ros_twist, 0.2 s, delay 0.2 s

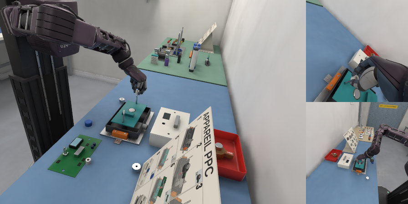R 476 15 980, 0 0 -100, 98 18 0, 7, tips 13 28 104, 19 46 105, 4 49 105, -8 36 47, -18 35 43. Base. Camera 806 -632 1358, -31 80 -50, 90 42 11

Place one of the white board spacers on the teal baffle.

twist: {linear: {x: 0.000, y: -0.002, z: -0.024}, angular: {x: 0.00, y: 0.00, z: 0.00}}
gripper: {position: 0.000}
thumb: {thumb_x: 0.000, thumb_y: 0.000, thumb_z: 0.000}
index: {index_x: 0.000, index_y: 0.000, index_z: 0.000}
middle: {middle_x: 0.000, middle_y: 0.000, middle_z: 0.000}
ring: {ring_x: 0.000, ring_y: 0.000, ring_z: 0.000}
little: {little_x: 0.000, little_y: 0.000, little_z: 0.000}
cmd_vel: {linear: {x: 0.000, y: 0.000}, angular: {z: 0.00}}
